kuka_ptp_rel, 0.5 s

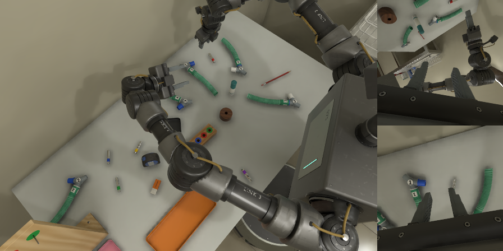R joints 110 38 -120 81 -72 6 -25, 631 -401 135, 18 -13 -98, -39 -92 5, 34. L joints 99 1 -109 44 -14 78 -147, 608 -100 294, -46 -79 -40, 51 -61 61, 47. Torso joints 644. Base. Camera 376 402 1076, 16 -38 -91, -93 -37 -1

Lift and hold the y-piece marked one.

R: PTP_REL {A1 -0.25, A2 -0.31, A3 -0.10, A4 -0.72, A5 0.13, A6 0.22, A7 -0.35}
L: PTP_REL {A1 -0.28, A2 -0.49, A3 -0.23, A4 -1.25, A5 0.17, A6 0.75, A7 0.02}
SET_base({forward 37.5, left 0.0, turn_left 0.02})
